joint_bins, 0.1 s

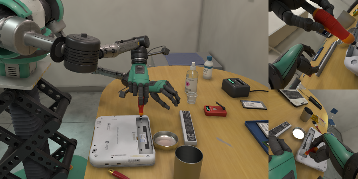R joints 88 29 -93 91 65 -117 152, 495 -167 122, -1 -1 -100, -3 -100 1, 13, tips 14 32 123, 24 57 124, 6 64 124, -10 43 56, -22 42 51. L joints 32 2 -42 75 -6 -12 8, 617 -115 71, 68 -27 -69, -45 59 -67, 44, tips 15 -17 124, 23 -76 125, 6 -76 125, -10 -40 66, -22 -39 59. Torso joints 242. Camera 439 -1012 574, 2 90 -43, 100 -3 0

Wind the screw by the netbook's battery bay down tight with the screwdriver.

135 131 120 136 127 135 120 1 128 128 128 128 128 128 128 128 128 128 128 128 128 128 128 128 128 128 128 128 128 128 117 128 128 128 128 128 128 128 128 128 128 128 128 128 128 128 128
